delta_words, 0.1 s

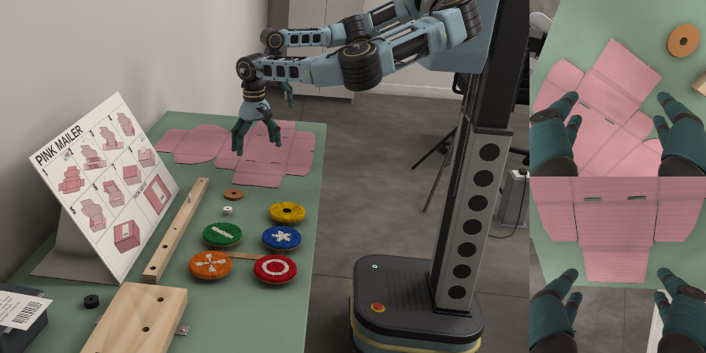R 53 590 1817, 8 100 -1, -99 8 13, 104, tips 19 -60 131, 19 60 131, -19 60 131, -19 -60 131. L -3 580 1399, 7 100 0, -89 6 -45, 104, tips 19 60 131, 19 -60 131, -19 -60 131, -19 60 131. Base. Camera 1432, 2 44 90, 100 -3 0

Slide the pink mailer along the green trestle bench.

R left 4 down 18 tipaway 0 open 1t500500500i500500500m500500500r500500500 L left 16 down 25 near 6 tipaway 1 cw 14 open 1t500500500i500500500m500500500r500500500 B500500500
